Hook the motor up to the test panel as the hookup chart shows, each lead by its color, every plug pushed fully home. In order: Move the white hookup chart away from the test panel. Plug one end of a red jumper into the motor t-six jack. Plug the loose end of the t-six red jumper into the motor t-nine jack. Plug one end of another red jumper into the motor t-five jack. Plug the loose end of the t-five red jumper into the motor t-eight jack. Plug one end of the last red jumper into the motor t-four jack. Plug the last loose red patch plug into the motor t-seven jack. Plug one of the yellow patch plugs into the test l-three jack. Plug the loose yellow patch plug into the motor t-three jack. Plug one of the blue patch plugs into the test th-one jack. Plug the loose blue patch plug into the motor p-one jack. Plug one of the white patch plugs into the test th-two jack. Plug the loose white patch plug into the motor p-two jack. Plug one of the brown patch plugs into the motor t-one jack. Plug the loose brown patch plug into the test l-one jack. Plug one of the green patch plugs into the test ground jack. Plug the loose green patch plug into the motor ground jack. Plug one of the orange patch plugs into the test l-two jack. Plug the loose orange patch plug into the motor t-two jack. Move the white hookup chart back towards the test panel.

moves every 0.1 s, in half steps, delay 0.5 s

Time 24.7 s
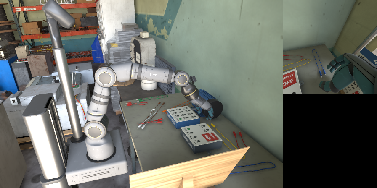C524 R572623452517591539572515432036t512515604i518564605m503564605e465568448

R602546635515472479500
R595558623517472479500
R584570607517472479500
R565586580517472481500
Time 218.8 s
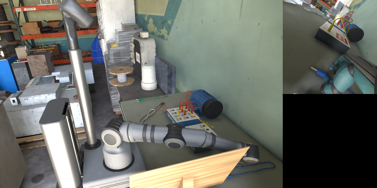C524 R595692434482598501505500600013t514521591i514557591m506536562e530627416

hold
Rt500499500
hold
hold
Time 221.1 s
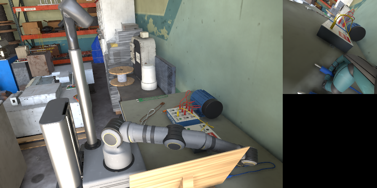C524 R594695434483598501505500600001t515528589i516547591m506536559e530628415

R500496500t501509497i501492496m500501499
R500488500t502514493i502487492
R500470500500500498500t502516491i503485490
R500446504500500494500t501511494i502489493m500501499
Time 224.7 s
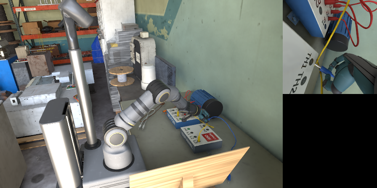C524 R598669507568567470544495590002t515528590i517547592m506538552e516590448

hold
hold
R498504500
R496506498
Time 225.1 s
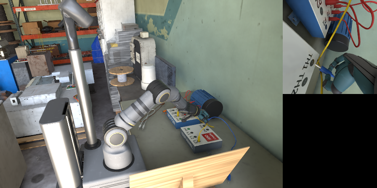C524 R597671507568567470544495590002t515528590i517547592m506538552e516591448

R496508498
R496508498
hold
R498506500
R496504500
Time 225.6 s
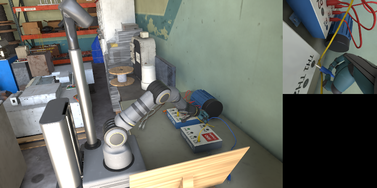C524 R597671508568567470544495590002t515528590i517547592m506538552e516591448

R492502502
R490500503
R488498505
R486500505
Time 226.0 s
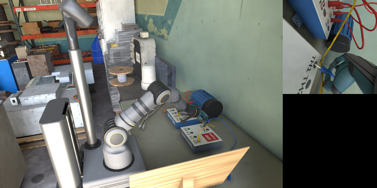C524 R596672508568567470544495590002t515528590i517547592m506538552e517592448

R486502505
R484502505
R486500505
hold
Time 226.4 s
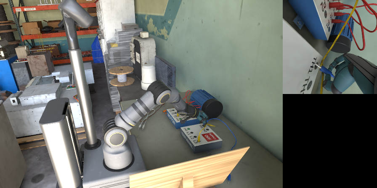C524 R595673508568567470544495590002t514528590i517547592m506538552e517592449

hold
hold
hold
hold
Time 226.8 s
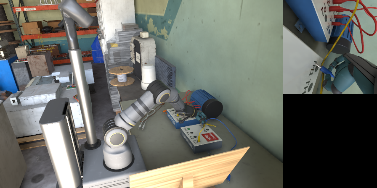C524 R593673509568567470544495590002t514528590i517547592m506538552e516591449

hold
R500494498
R500488498e500496494
R500484498
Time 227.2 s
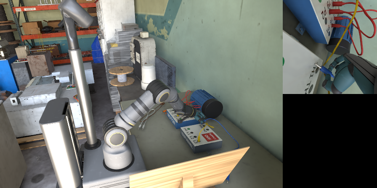C524 R592673510568567470544495590002t514528590i517547592m506538552e516591449

R500482498
R500486500
hold
hold
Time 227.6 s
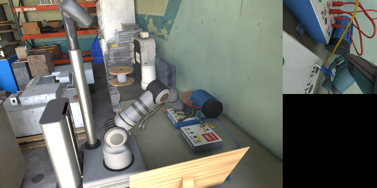C524 R592673510568567470544495590002t514528590i517547592m506538552e516591449

hold
hold
hold
R508500494
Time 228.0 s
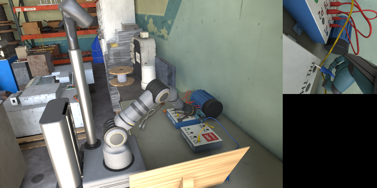C524 R592671510568567470544495590002t514528590i517547592m506538552e515590448

R518502491
R525506487
R527506486
R519504489
hold
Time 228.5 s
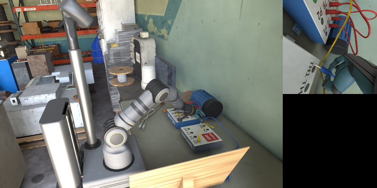C524 R592670510568567470544495590002t514528590i517547592m506538552e515590448

hold
R502500498
hold
hold
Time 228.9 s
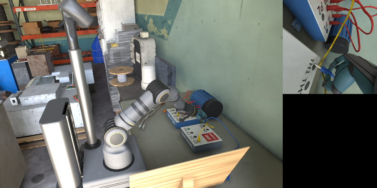C524 R595671508568567470544495590002t514528590i517547592m506538552e516591448

hold
R500502500
R500504500
R500506500
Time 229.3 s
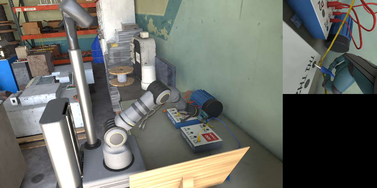C524 R596671508568567470544495590002t514528590i517547592m506538552e517591448

R502506498
R500506498
R496504500
R490502503
R486500505
R482500507
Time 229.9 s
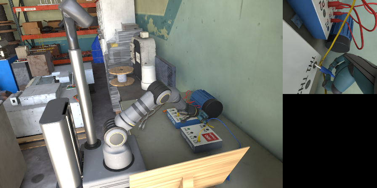C524 R596672508568567470544495590002t514528590i517547592m506538552e517592448

R482500507
R482500507
R486500505
hold
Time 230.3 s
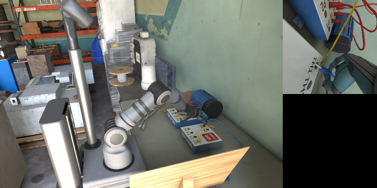C524 R595673508568567470544495590002t514528590i517547592m506538552e517592448

hold
hold
hold
R500494498
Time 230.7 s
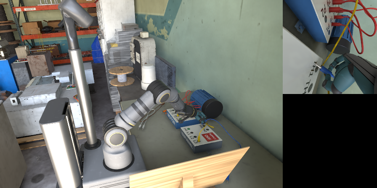C524 R593673509568567470544495590002t514528590i517547592m506538552e516591449

R500488498
R500484498
R502482498
hold
hold
